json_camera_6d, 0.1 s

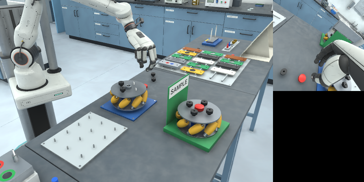R 47 -132 1238, 3 89 46, 67 32 -67, 34, tips 21 38 177, 34 94 178, 9 94 178, -14 57 94, -31 55 85. Camera 616, -2 -87 -48
{"arm": {"position": [0.047, -0.132, 1.238], "rotation": [0.739, -0.333, 0.586, 0.673, 0.323, -0.665], "gripper": 0.034, "thumb": [0.021, 0.038, 0.177], "index": [0.034, 0.094, 0.178], "middle": [0.009, 0.094, 0.178], "ring": [-0.014, 0.057, 0.094], "little": [-0.031, 0.055, 0.085]}}

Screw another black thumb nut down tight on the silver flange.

{"arm": {"position": [0.071, -0.133, 1.285], "rotation": [0.624, -0.393, 0.675, 0.780, 0.266, -0.567], "gripper": 0.035, "thumb": [0.021, 0.038, 0.177], "index": [0.034, 0.094, 0.178], "middle": [0.009, 0.094, 0.178], "ring": [-0.014, 0.057, 0.094], "little": [-0.030, 0.055, 0.084]}}
